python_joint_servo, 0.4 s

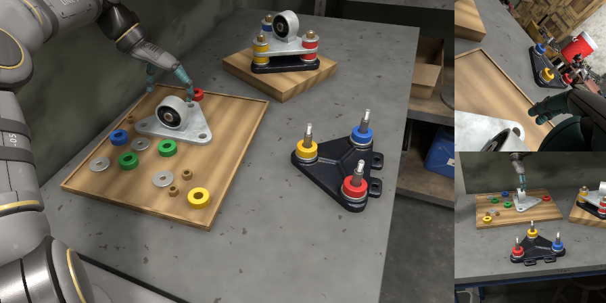R joints -52 55 -46 60 0 86 104, 535 151 112, 0 0 -100, 7 -100 0, 81, tips 13 -9 103, 20 87 105, 5 87 105. Torso joints 530. Base. Camera 12 -246 516, 66 34 -67, 41 -91 -6
arm.servo_j([-0.914, 0.952, -0.799, 1.041, -0.001, 1.506, 1.820])
arm.gripper.move(0.081)
arm.move_thumb(0.013, -0.009, 0.103)
arm.move_index(0.020, 0.087, 0.105)
arm.move_middle(0.005, 0.087, 0.105)
torso.move(0.530)
base.move(0.000, 0.000, 0.000)

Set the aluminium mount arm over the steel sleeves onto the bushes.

arm.servo_j([-0.916, 1.004, -0.777, 1.087, 0.017, 1.425, 1.859])
